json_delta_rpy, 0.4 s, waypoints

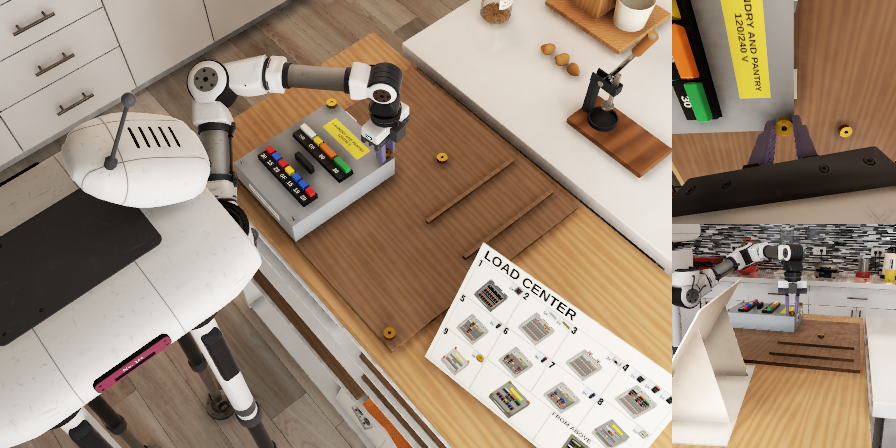R 683 18 97, 0 0 -100, 98 18 0, 24. Base. Camera -8 -806 1476, 30 45 -84, 78 -62 -6

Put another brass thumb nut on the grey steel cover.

{"arm": {"position": {"x": 0.0, "y": 0.0, "z": -2.0}, "rotation": {"roll": 0.0, "pitch": 0.0, "yaw": -25.0}, "grip": 0.00}, "base": {"forward": 0.1, "left": 0.0, "turn_left": 0.0}}
